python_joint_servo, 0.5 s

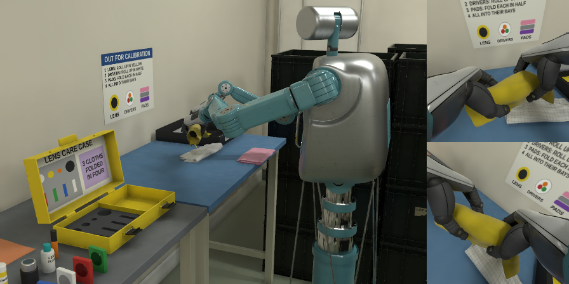R joints 52 12 -22 77 35 -75 13, 635 -127 951, -3 28 -96, 98 21 3, 27, tips 15 24 125, 21 68 126, 4 65 125. L joints 71 11 -76 78 27 -55 98, 620 -63 954, 15 -55 -82, -98 -21 -4, 32, tips 15 -21 125, 21 -70 126, 4 -66 125. Torso joints 325. Base. Camera -196 1801 1462, 35 -90 -26, -93 -37 1
right.servo_j([0.903, 0.210, -0.377, 1.337, 0.603, -1.302, 0.228])
right.gripper.move(0.027)
right.move_thumb(0.015, 0.024, 0.125)
right.move_index(0.021, 0.068, 0.126)
right.move_middle(0.004, 0.065, 0.125)
left.servo_j([1.238, 0.192, -1.325, 1.354, 0.471, -0.960, 1.704])
left.gripper.move(0.032)
left.move_thumb(0.015, -0.021, 0.125)
left.move_index(0.021, -0.070, 0.126)
left.move_middle(0.004, -0.066, 0.125)
torso.move(0.325)
base.move(0.000, 0.000, 0.000)

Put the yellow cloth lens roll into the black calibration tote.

right.servo_j([0.902, 0.210, -0.378, 1.342, 0.602, -1.306, 0.231])
right.gripper.move(0.025)
right.move_thumb(0.015, 0.026, 0.124)
right.move_index(0.021, 0.066, 0.125)
right.move_middle(0.004, 0.066, 0.125)
left.servo_j([1.238, 0.196, -1.325, 1.362, 0.470, -0.962, 1.706])
left.gripper.move(0.017)
left.move_thumb(0.015, -0.024, 0.124)
left.move_index(0.021, -0.067, 0.126)
base.move(0.071, -0.128, -0.144)
